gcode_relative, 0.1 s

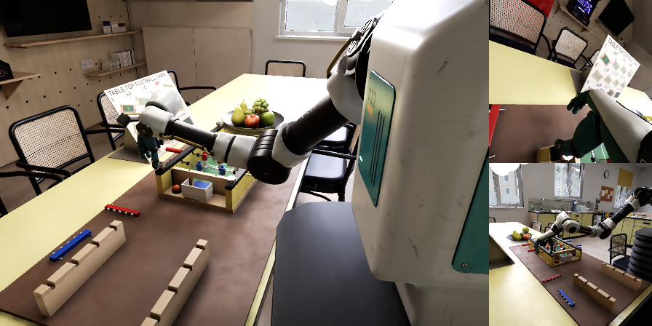R 557 -530 871, 4 -3 -100, 70 -71 5, 60, tips 19 7 124, 24 82 125, 6 82 125, -10 40 66, -21 39 60. Base. Camera 166 289 1286, 11 -89 -45, -99 -13 0

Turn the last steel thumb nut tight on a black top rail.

G91 G1 X-1.9 Y-4.8 Z-0.1 A0.0 B0.0 C0.0 S51.7
M100 (thumb) -0.9 1.1 0.1
